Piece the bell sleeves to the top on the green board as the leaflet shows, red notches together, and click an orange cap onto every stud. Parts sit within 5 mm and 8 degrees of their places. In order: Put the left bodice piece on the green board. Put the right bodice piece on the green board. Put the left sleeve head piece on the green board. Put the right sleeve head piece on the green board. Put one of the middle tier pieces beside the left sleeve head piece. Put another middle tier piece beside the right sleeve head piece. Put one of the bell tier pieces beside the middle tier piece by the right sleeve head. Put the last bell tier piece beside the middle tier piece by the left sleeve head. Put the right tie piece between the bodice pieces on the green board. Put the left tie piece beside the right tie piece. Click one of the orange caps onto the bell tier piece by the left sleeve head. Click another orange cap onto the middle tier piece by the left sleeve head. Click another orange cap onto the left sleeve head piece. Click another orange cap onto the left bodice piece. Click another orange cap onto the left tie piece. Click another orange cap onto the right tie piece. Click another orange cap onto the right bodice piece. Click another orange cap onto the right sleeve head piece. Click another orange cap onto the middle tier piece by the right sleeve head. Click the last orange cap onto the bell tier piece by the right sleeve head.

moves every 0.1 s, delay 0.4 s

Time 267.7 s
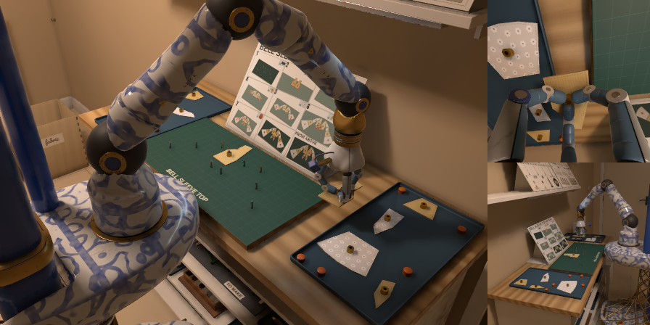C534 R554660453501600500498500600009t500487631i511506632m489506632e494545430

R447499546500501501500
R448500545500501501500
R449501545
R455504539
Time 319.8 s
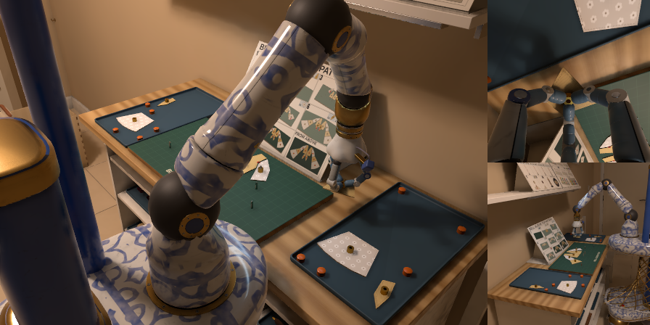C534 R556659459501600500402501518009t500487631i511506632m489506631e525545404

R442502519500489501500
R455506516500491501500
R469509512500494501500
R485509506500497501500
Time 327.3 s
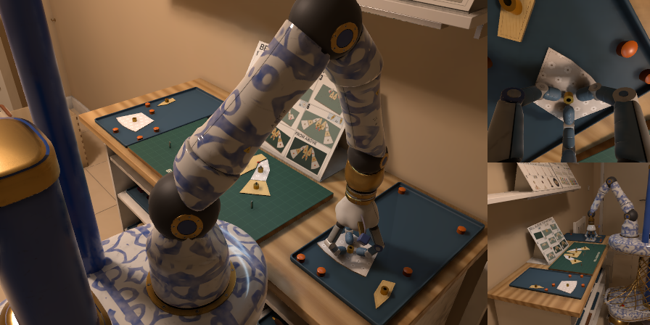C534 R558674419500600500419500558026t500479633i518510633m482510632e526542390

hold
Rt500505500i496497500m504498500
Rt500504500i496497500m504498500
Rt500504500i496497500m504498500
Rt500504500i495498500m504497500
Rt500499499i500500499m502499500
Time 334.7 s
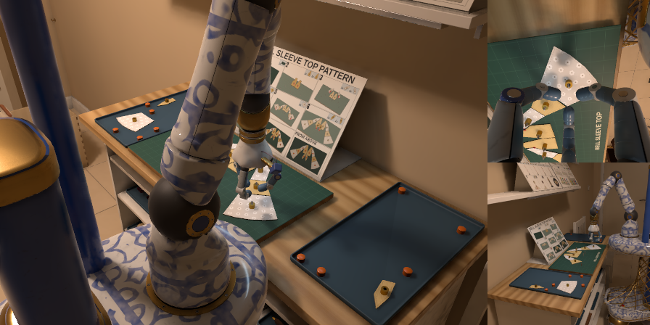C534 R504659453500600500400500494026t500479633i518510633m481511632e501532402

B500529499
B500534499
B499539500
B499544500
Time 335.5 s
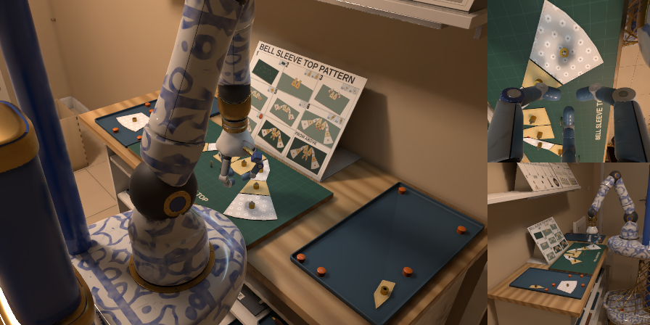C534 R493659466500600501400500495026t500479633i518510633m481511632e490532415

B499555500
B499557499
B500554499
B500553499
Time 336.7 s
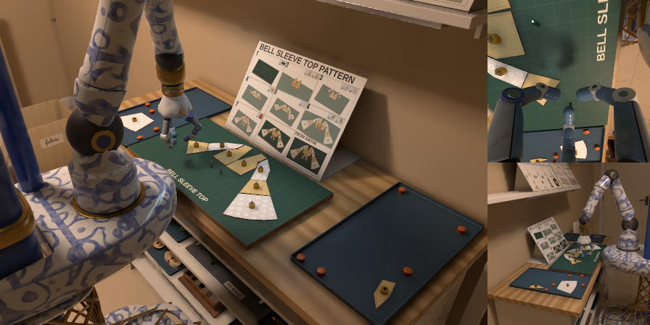C534 R451659515500600500400500495026t500479633i518510633m481511632e448532464

B500516500
B500509500
hold
hold
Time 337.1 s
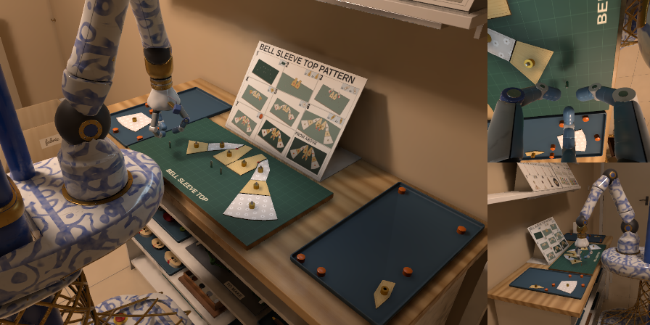C534 R443659525500600500400500495026t500479633i518510633m481511632e439532474

hold
hold
R498500503
R495500507
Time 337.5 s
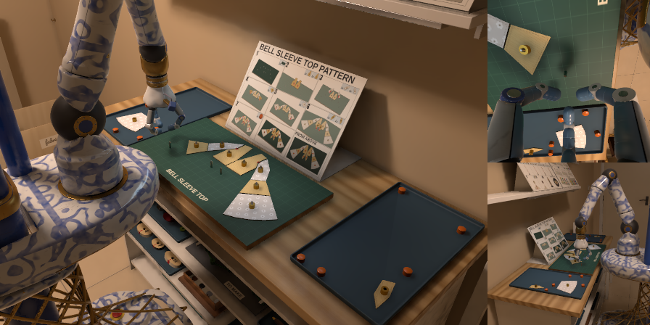C534 R440659528500600500400500495026t500479633i518510633m481511632e436532478

R487500518
R478499529
R470499540
R464500548
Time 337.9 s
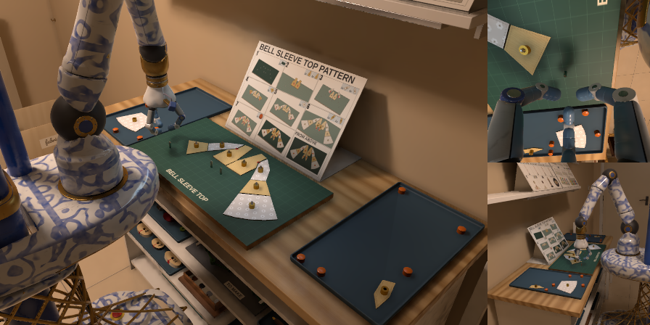C534 R439659529500600500400500495026t500479633i518510633m481511632e436532478

R462500551
R462500551
R463503549
R466508545501499500500
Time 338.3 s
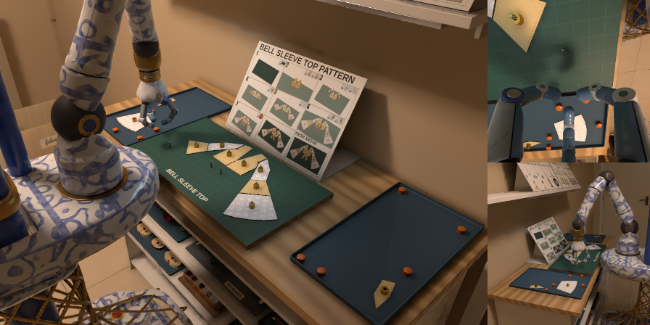C534 R431659540500600500400500495026t500479633i518510633m481511632e437535486

R474513535
R483515523
R492511511
R497506504
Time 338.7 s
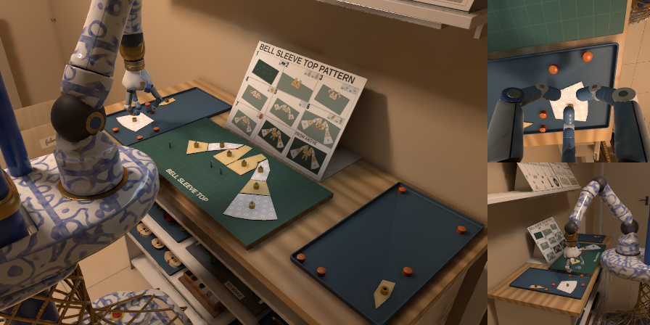C534 R414660563500600499400500495026t500479633i518510633m481511632e433546506

R500502501
hold
hold
hold
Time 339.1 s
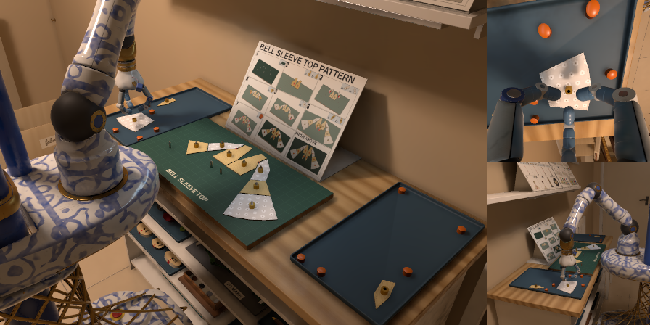C534 R408665571500600499400500495026t500479633i518510633m481511632e431551513

R499502501
R498505502
R498508503
R498510503
R498512502
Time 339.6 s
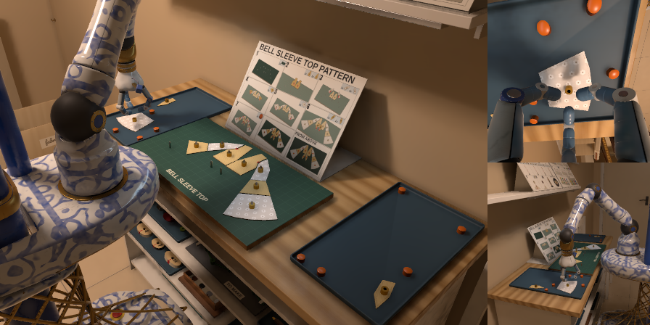C534 R408665572500600500400500495026t500479633i518510633m481511632e431551513

R499512501
R500511500
R501510500
R500507500
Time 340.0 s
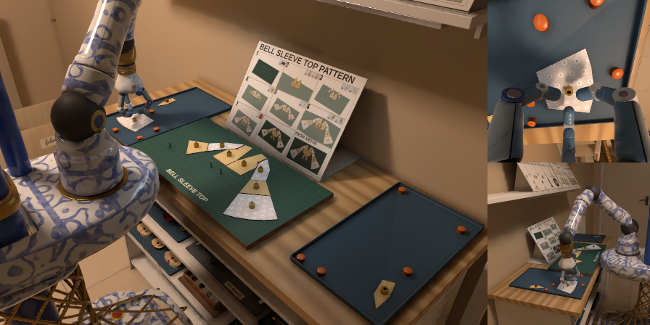C534 R407669573500600500400500495026t500479633i518510633m481511632e431554515

R500504499
R500502499
hold
hold
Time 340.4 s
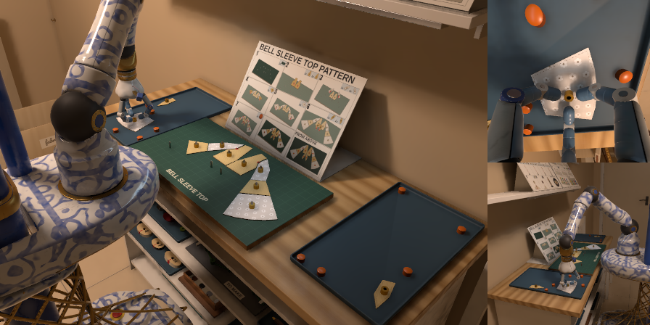C534 R407673573500600500400500495026t500479633i518510633m481511632e431556517

hold
Rt500506500i495497500m504497500
hold
Rt500505500m504498500
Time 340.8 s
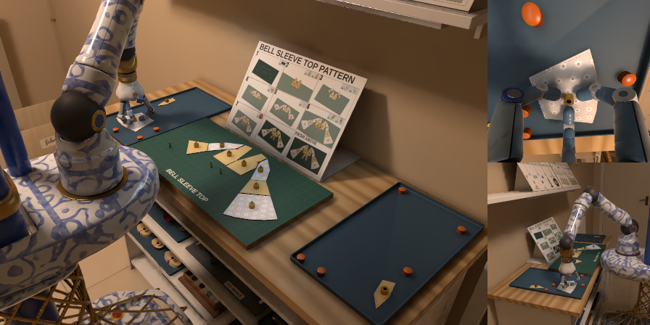C534 R407674573500600500400500495026t500479633i518510633m481511632e431556518

Rt500504500i495497500m504498500
Rt500504500i495497500m504498500
Rt500504500i495497500m504498500
Rt500500499i499499499m501500500
Rt500502497i496497496m503498497
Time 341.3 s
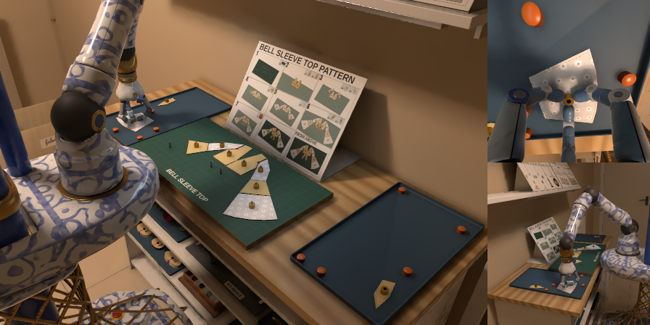C534 R407674573500600500400500495016t500484633i513508633m485508632e431556518

Rt500505496i492495494m507496495
Rt500507495i490495492m509495493
R500497500t500505497i492496494m507496495
R500493500t500504498i494497496m505497497
R500485500
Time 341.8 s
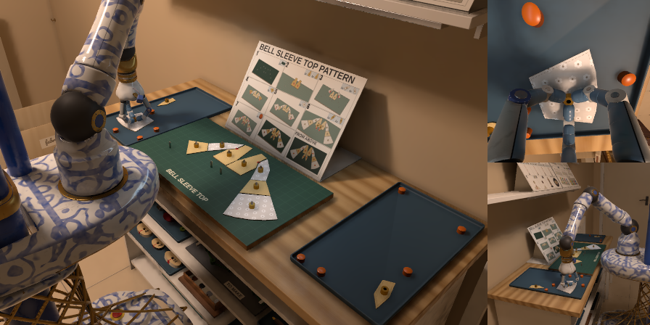C534 R407674573500600500400500495011t500486632i511506633m488507632e431556518

R500476499
R503471496500502500500
R508472489500505500500
R517480479500509500500i493496495m507497496
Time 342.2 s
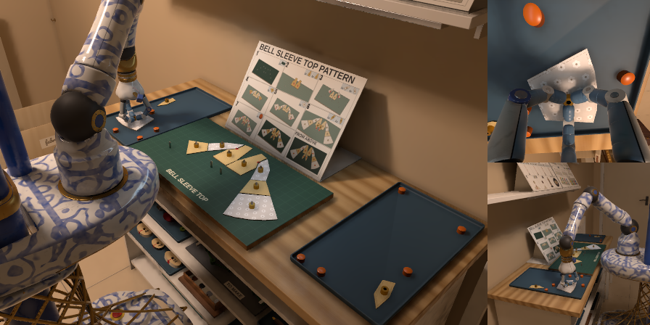C534 R407673573500600500400500495010t500487632i510506632m488507632e431556517

R527489466500515500500t500505497i492496495m507496495
R535496456500519500500i491495494m508496495
R538499451499521500500t500506497
R540500449499522500500
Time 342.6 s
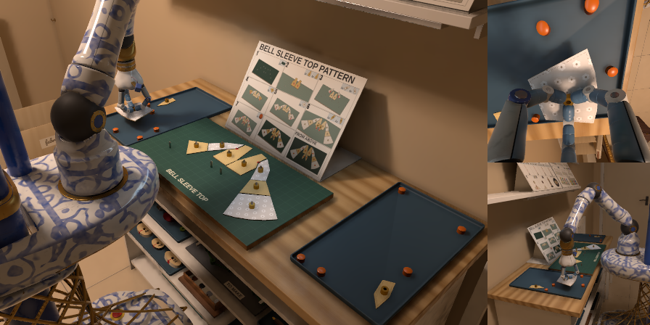C534 R408663571500600501400500498010t500487632i510506632m488506632e431549511

R541500448499522500500
R540501449499522500500
R538501451499521500500
R532504459500518500500
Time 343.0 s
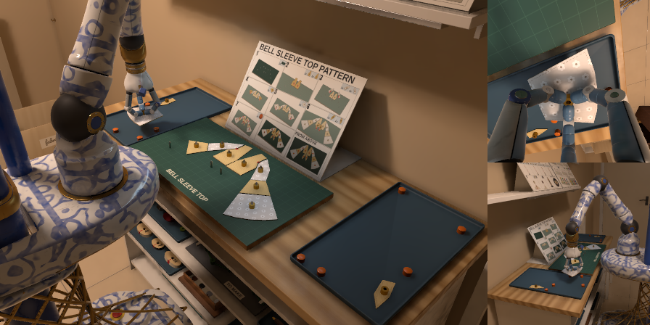C534 R421660554500600501403500523009t500487632i510506632m488506632e433539497

R523508470500513500500
R514509482499507500500t500504497i493496495m507496495
R506507492499503500500t500503498i494497496m506497496
R502504498
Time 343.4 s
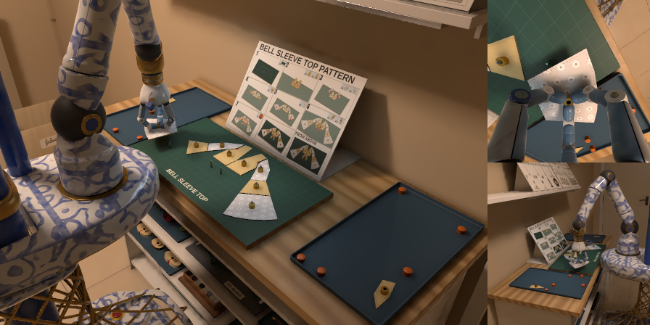C534 R437660533500600501414500551009t500487632i510506632m488507632e434533483

hold
hold
hold
R500501500500503500500
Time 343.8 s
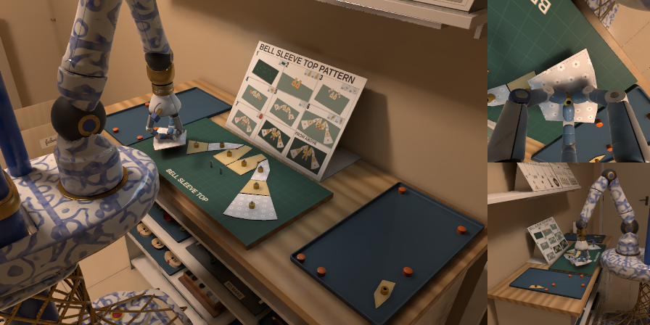C534 R444663525500600501422499562010t500487632i510506632m488507632e435532480

R500502499500505500500
R500503499500504500500
R500503500500502500500
R500504500
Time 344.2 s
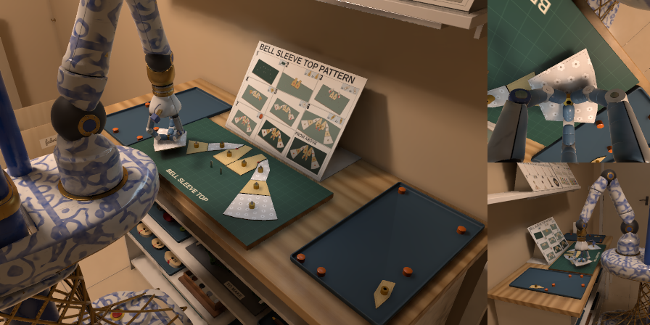C534 R444664525500600501422500562010t500487632i510506632m488507632e435532481

R500504500
R500506500
R500508500
R500509500
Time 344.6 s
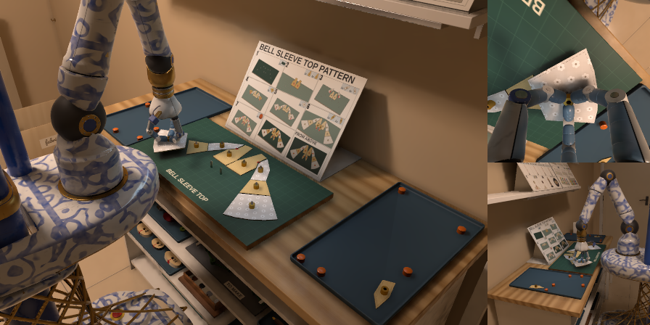C534 R444665524500600501425500566010t500487632i510506632m488507632e436533482

R500509500
R500508500
R501507500
hold
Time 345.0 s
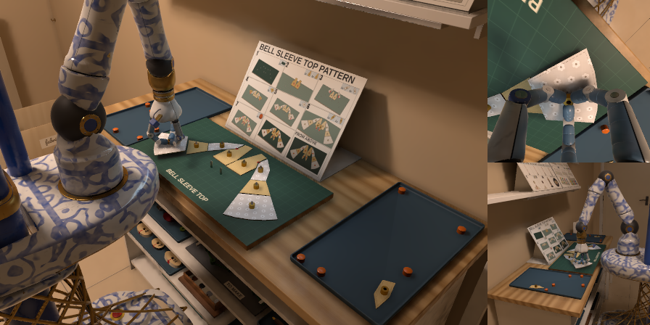C534 R444668524500600500425500566010t500487632i510506633m488507632e437534484

hold
Rt500504498i493496496
Ri492495495m507496496
Ri493496496m506497496
